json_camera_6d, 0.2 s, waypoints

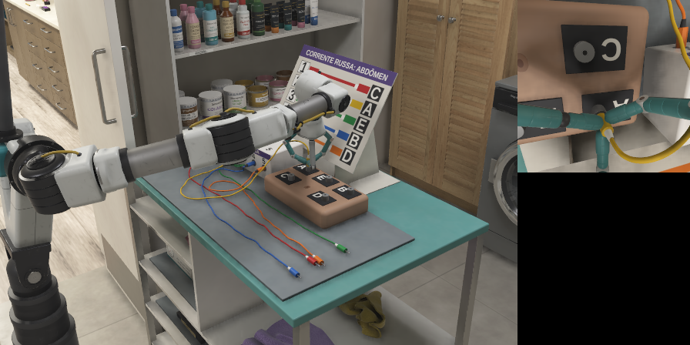R 145 -10 1736, 2 71 70, -6 -70 71, 7, tips 0 -7 160, 9 3 166, -11 5 165. Base. Camera 832, -4 -90 -44
{"arm": {"position": [0.145, -0.010, 1.736], "rotation": [-0.998, 0.053, -0.029, -0.058, -0.698, 0.714], "gripper": 0.007, "thumb": [0.000, -0.007, 0.160], "index": [0.009, 0.003, 0.166], "middle": [-0.011, 0.005, 0.165]}, "base": [0.000, 0.000, 0.000]}

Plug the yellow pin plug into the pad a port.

{"arm": {"position": [0.145, -0.010, 1.734], "rotation": [-0.998, 0.054, -0.028, -0.058, -0.698, 0.713], "gripper": 0.003, "thumb": [0.000, -0.001, 0.156], "index": [-0.009, -0.006, 0.155], "middle": [0.006, -0.003, 0.155]}, "base": [0.000, 0.000, 0.000]}
